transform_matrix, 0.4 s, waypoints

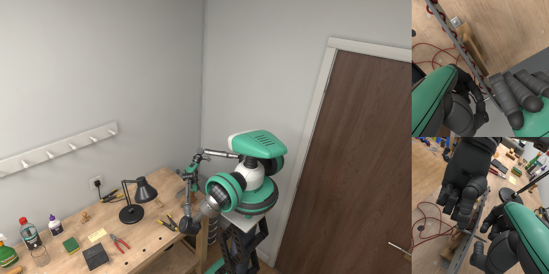R 459 -14 158, -17 9 -98, 1 100 9, 6, tips 18 32 106, 18 63 108, 6 43 74, -10 40 66, -21 39 59. L 419 -22 163, 19 -91 -37, -2 -38 93, 0, tips 18 -39 107, 19 -52 108, 7 -45 63, -10 -43 56, -22 -42 51. Base. Camera -566 968 1406, 58 -62 -52, -72 -70 3
right matrix: -0.985 0.005 -0.173 0.459 -0.010 0.996 0.086 -0.014 0.172 0.086 -0.981 0.158; gripper: 0.006; thumb: 0.018 0.032 0.106; index: 0.018 0.063 0.108; middle: 0.006 0.043 0.074; ring: -0.010 0.040 0.066; little: -0.021 0.039 0.059
left matrix: 0.982 -0.018 0.187 0.419 0.166 -0.378 -0.911 -0.022 0.087 0.926 -0.368 0.163; gripper: 0.000; thumb: 0.018 -0.039 0.107; index: 0.019 -0.052 0.108; middle: 0.007 -0.045 0.063; ring: -0.010 -0.043 0.056; little: -0.022 -0.042 0.051
base: 0.000 0.000 0.000

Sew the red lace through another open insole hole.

right gripper: 0.002; thumb: 0.018 0.036 0.106; index: 0.019 0.059 0.108; middle: 0.006 0.044 0.074
left matrix: 0.982 -0.018 0.187 0.419 0.167 -0.378 -0.911 -0.022 0.087 0.926 -0.368 0.163; thumb: 0.020 -0.056 0.096; index: 0.023 -0.036 0.096; middle: 0.007 -0.045 0.064; ring: -0.011 -0.043 0.056; little: -0.021 -0.041 0.052
